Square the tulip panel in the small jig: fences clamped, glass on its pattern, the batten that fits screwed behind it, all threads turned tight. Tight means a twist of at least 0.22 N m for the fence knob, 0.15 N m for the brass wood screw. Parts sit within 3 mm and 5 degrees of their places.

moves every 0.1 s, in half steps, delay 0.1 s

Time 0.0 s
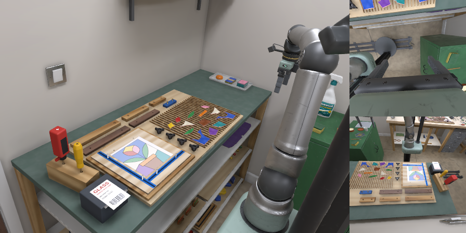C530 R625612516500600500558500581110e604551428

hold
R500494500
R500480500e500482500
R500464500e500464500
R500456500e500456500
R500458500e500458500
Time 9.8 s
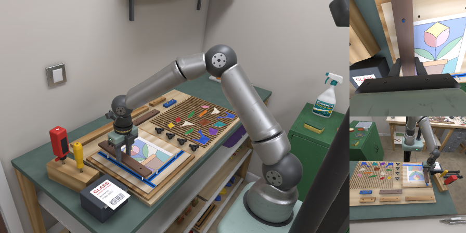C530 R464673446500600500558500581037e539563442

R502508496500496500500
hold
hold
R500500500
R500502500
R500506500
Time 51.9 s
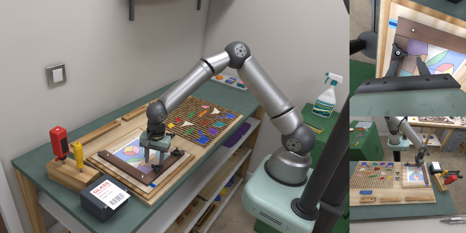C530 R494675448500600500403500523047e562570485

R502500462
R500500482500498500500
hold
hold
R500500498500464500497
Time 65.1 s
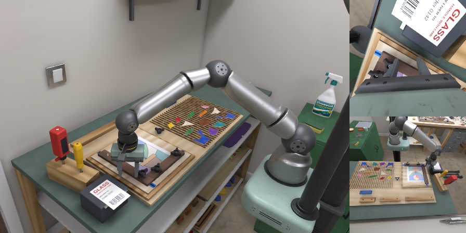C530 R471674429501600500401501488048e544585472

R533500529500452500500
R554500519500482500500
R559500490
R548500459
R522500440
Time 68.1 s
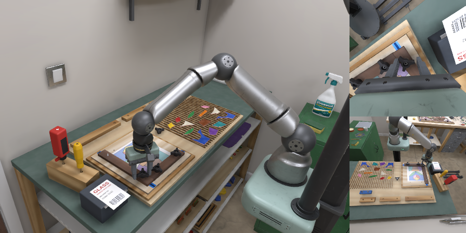C530 R484675428500600500412500453048e550580478

R446502485
R446500519
R459500548
R476500563
R510500559e518494540
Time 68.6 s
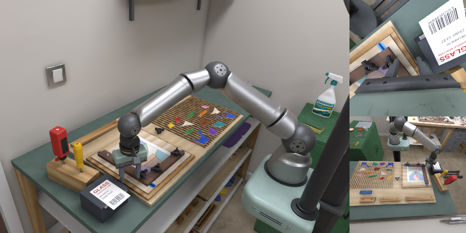C530 R472675427500600500412500453048e544587473

R542500542
R553500507
R548500473
R529500471
R513500485
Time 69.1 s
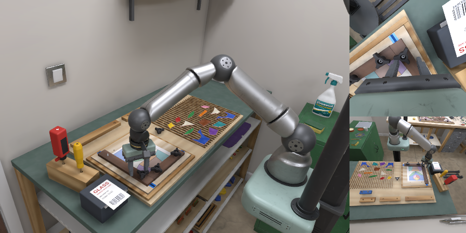C530 R481675433500600500412500453048e550581480

hold
R500500500
R500500500500498500497
R502500498500470500500
R502500496500440500500
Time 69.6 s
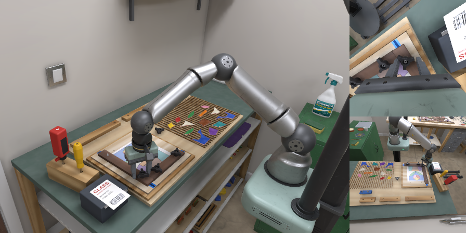C530 R482675431500600500412500452045e550580479

R502502500500454500500
R500500500500484500460
R500500500500498500460
R500500500500504500490
R498500502500530500490e500498498
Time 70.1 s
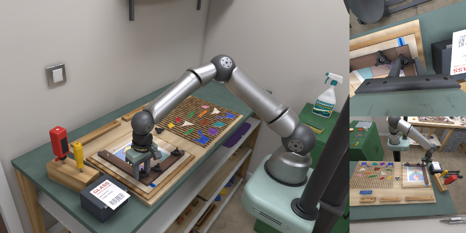C530 R483676431500600500430500428037e549582481

R498500502500560500490
R498500504500574500500
R498500504500576500500
R498500504500576500500
R500500504500576500500
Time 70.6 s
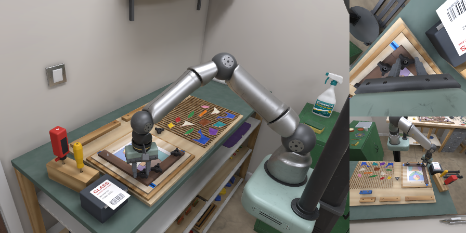C530 R482676432500600500402500481037e550578476

R500500504500576500500e505486485
R500500504500576500500
R502500504500576500500
R502500504500576500500
R504500504500576500500
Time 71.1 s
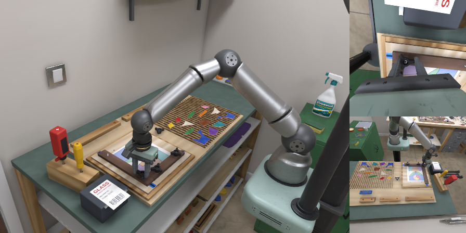C530 R482676433500600500414500552037e552573471

R504500504500574500500
R504498502500562500500
R504498502502544500500
R504498502502526498500
hold
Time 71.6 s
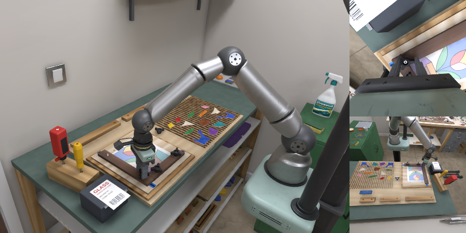C530 R483676433499600500451500587037e553570467

hold
R502500500500504500510
hold
hold
hold
hold
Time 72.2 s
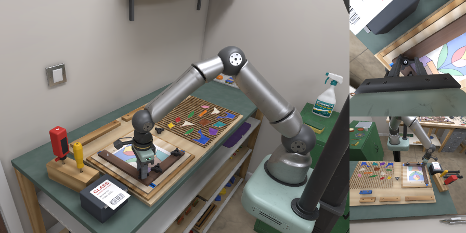C530 R483676433500600500455500589047e553570466

hold
hold
hold
R502474516500504500503
R506454540500508500500e526478523
R512466577500514500500
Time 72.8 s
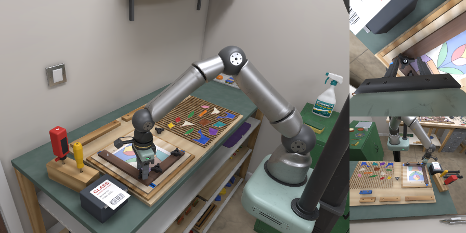C530 R483673435500600500457500590050e554569467

R515490613500520500500
R517500627500524500500
R519500631500524500500
R517500629500524500500
R517500629500524500500
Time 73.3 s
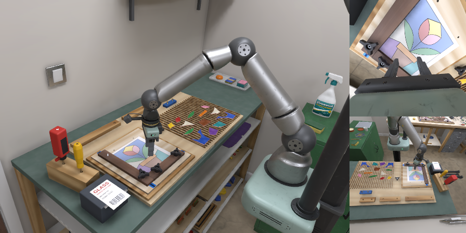C530 R488669468500600500477500597050e565564482

R517500627500524500500e527508550
R519500629500524500500e525512550
R519500629500524500500e521512546
R518500623500524500500e516516543
R514508599502518500500e510520535
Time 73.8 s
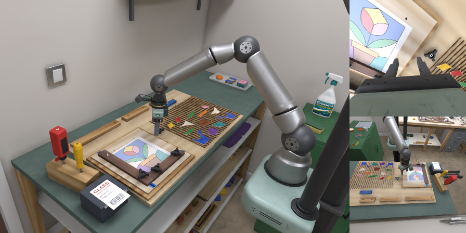C530 R492669500500600500498500600050e571566492

R509514571502514500500
R504510538
hold
hold
R500500498
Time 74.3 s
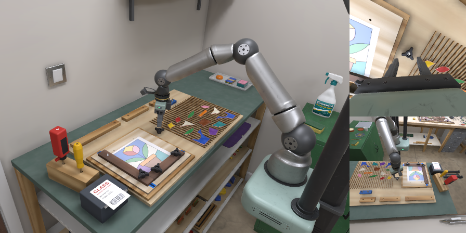C530 R495671517500600500509500600050e573570499

R500504500
R498526500
R498548498
R498554498
R500544500
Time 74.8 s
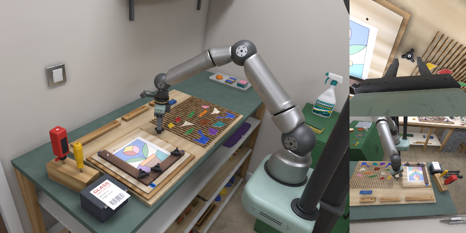C530 R494677517500600500508500600050e571572499

R500526500
R500508500
hold
R500500500500500500460
R500500500500500500460
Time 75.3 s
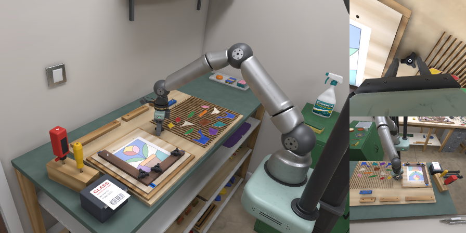C530 R494683516500600500508500600050e569575500

R500500500500500500460
R500500500500500500490
R500500500500500500490
R500500500500500500490
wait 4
R500470500
R497440494
R479430474500502500500
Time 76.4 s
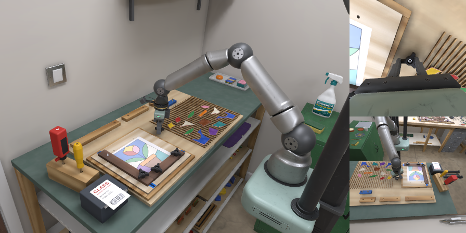C530 R494680517500600500508500600037e570574500

R457440450500506498500
R437464428500510498500
R427488415500512500500
R423500409500512502500
R423500409500512502500e444532459
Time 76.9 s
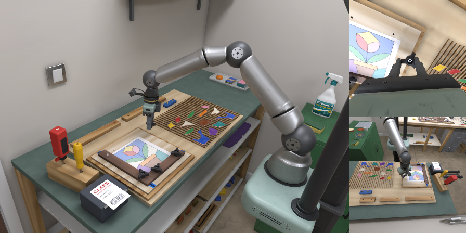C530 R479668499500600500516500599037e560573487

R425502409500510500500
R425502411500510500500
R422500407500512500500
R423500409500512502500
R425502413500512502500
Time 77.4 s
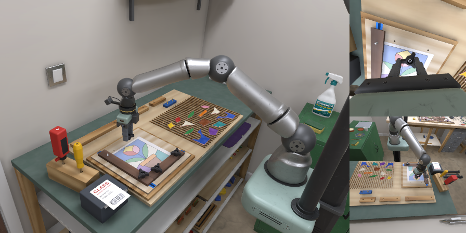C530 R460668476501600500526500597037e546584476

R432504420500510500500
R452518442500506500500
R475528470500504502500
R491518491
hold
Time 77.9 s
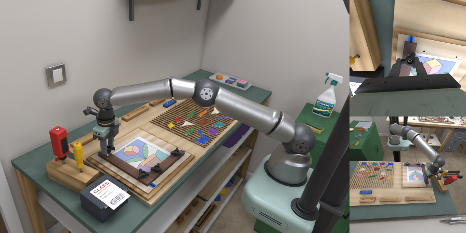C530 R445671458500600500534499594037e534601461

hold
R500500500
hold
R498502500
R498502500
R498506500
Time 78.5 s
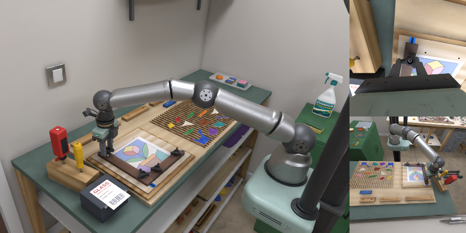C530 R444672458500600500534500594037e534601461

R500506500
R500508500
R500506500
hold
hold
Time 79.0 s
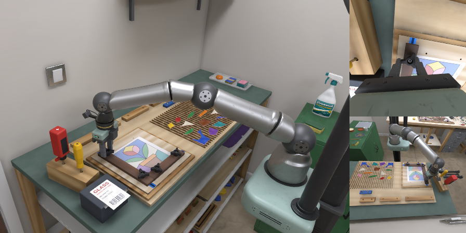C530 R444674457500600500534500594037e534602461

R500500500500500500511
hold
hold
hold
R504500498500494500500
R527502491500466500500
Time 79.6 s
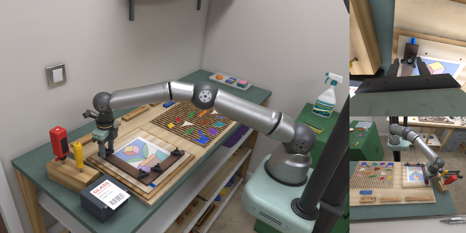C530 R444674457500600500534500594048e534602461

R553502483500438500500e532432535
R549498469500426500500e527446527
R526498457500422500500
R500500460500420498500
R481500474500420498500
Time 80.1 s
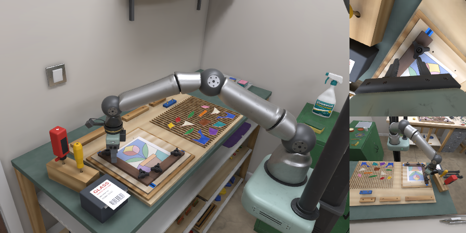C530 R453674451500600501479499598048e539591466

R471502487498422498500
R468502497498428500500
R462502522500454500500
R462500546
R492502559
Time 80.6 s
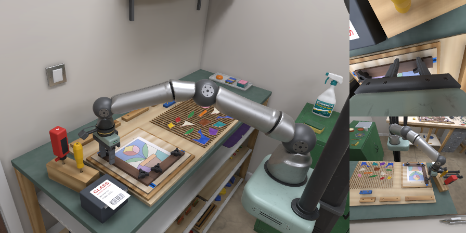C530 R446674449501600500424501565047e534602462

R526502560
R549498543
R558498518
R554500481e535442529
R538500454e519464504
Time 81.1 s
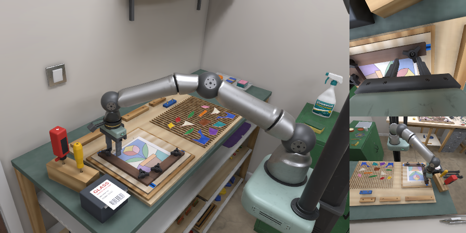C530 R452675461500600500423500564048e540594472

R502500441e494498477
R470500443500500500500
R446502463
R439502492
R452502527
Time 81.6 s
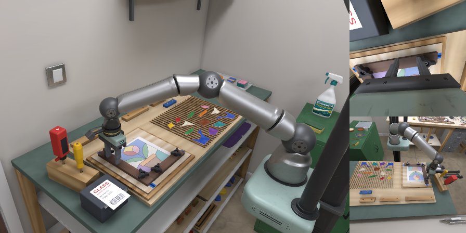C530 R451674448500600500424500565048e537596466

R473502553
R504500562
R534500555
R555498531
R560500498
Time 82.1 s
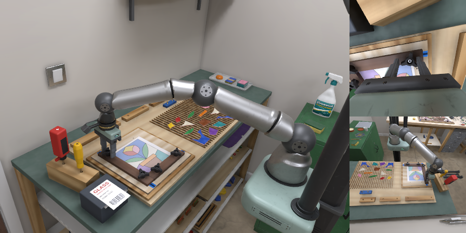C530 R447675460500600500423500564048e536601469

R545500463
R521500446
R488500439
R461500448
R441500476
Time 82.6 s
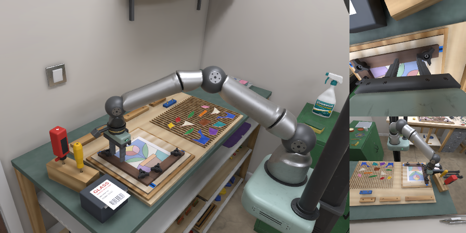C530 R455675452500600501424500565048e540591469

R441502510
R464502542
R492502559
R520500562
R543500552e535448565
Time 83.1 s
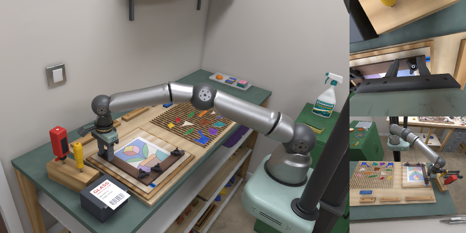C530 R445675455500600500423500564047e534604464

R558500518
R556500478
R531500451
R500500442
R470500443
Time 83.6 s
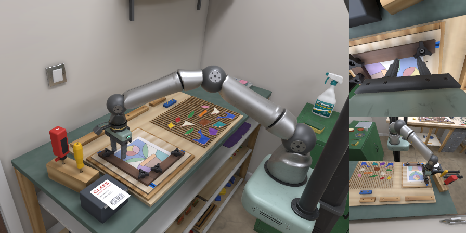C530 R456675456500600500424500565048e541591473

R451500457
R443502492
R449502529
R479502550
R510502555
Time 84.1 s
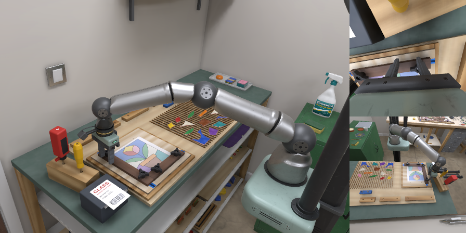C530 R445675450500600500424500565047e533604462

R516500539
hold
hold
R500498500
hold
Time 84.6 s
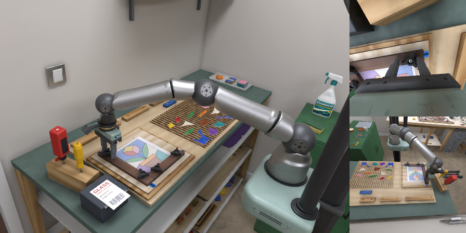C530 R446676458500600500424500564048e535602467

hold
R498500500500480500497
R498500502500462500500
R498502502500472500500
R500502502500490500460
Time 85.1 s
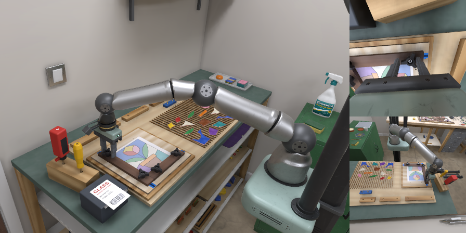C530 R446675458500600500415500553045e535603467

R500500500500498500460
R500500500500500500490
R500500500500502500490
R500500500500508500490
R498500498500536500500
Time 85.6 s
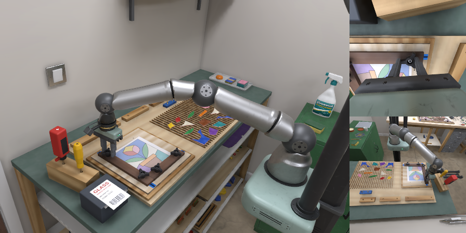C530 R446675458500600500413500550037e535603467

R498500496500568500500
R496500496500582500500
R496500498500584500500e497504492
R496500498500584500500
R494500501500586500500
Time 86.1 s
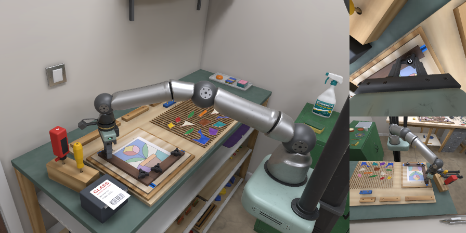C530 R445675458500600500463500593037e534603465

R494500501500586500500
R494500501500584500500
R494500503502584500500
R496500502502582500500
R496500504502564500500
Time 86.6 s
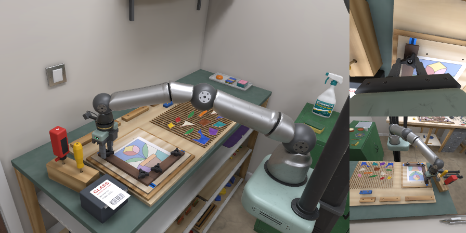C530 R444675457500600500543500591037e533604461

R498500504500544500500
R498500502500526500500
hold
hold
R500500502502504500510
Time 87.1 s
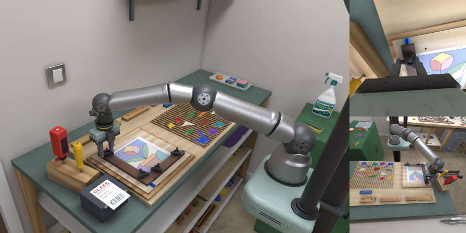C530 R444675458500600500565500576037e533604460

hold
hold
hold
hold
hold
R519478510500492500512
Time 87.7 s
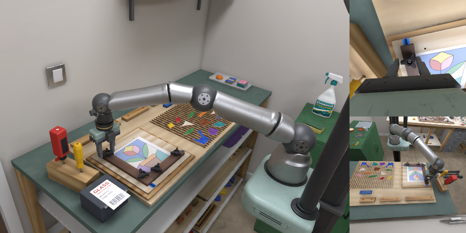C530 R444675458500600501566499575047e533604460

R543458524500480500500e537422545
R573464545500466500500
R594490555498454500500
R606500560498448500500
R611502561500448498500
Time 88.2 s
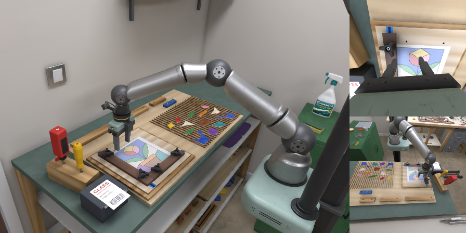C530 R461670468499600500541500591059e545584473

R611504563500448498500
R611504563500446498500
R613502563500446498500e582454554
R611502563500448498500
R609502563500448498500
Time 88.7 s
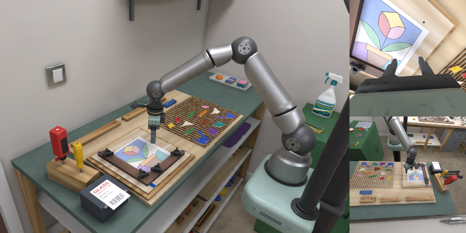C530 R492670486500600500491500600059e567566488

R609502561500446498500
R609502563500446498500
R611502565500448498500
R611502563500448500500e591482529
R609504563500446500500
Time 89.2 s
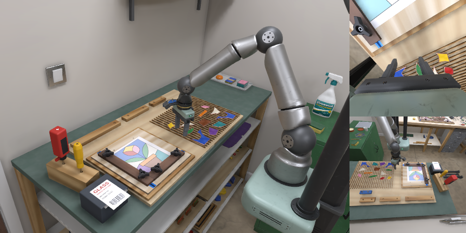C530 R523671504500600501443499582059e591557497

R609504565500446498500
R609502563500448498500
R609502563500448500500
R607504562500448500500
R581520546500460498500
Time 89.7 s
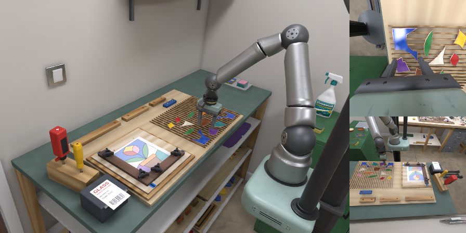C530 R553672522499600501410499544059e617554502

R549536529500474498500
R521528514e516518522
R508510503500496500500e507508509
R502500500
hold
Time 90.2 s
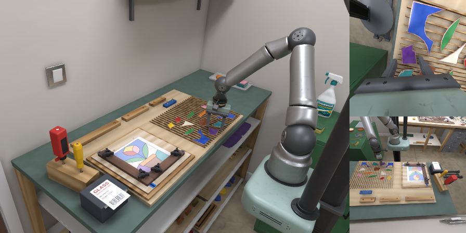C530 R563677527500600500404500527059e626557506

hold
hold
R498526500
R496548502
R494536501
R498512500
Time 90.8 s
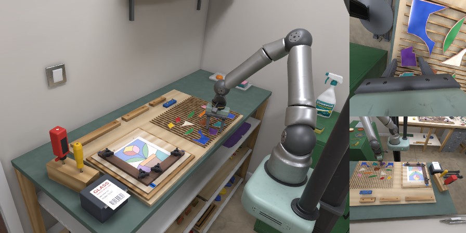C530 R563682528500600500404500528059e624559509

hold
hold
R500500500500500500460
R500500500500500500460
R500500500500500500460
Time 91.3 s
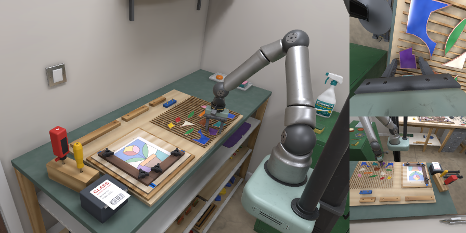C530 R563684528500600500404500528048e623560510

R500500500500500500490
R500500500500500500490
R500500500500500500490
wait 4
R498468498500502500500
R491438491500506500500
R466440463500524500500
R437460434500542500500
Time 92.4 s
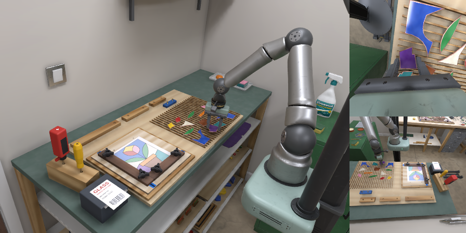C530 R562677527500600500404500530046e624556506

R421480417500552498500e434480466
R417492412500556500500
R415496412500558500500
R415496410500558500500
R415498410498558502500
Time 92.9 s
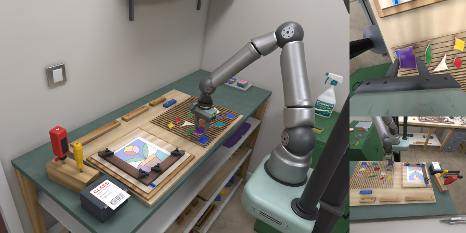C530 R541671505501600501430500571046e606551495

R415498412498558502500
R415496412500558500500
R415496410500558500500e428514467
R415498410500558500500
R415498412500558502500
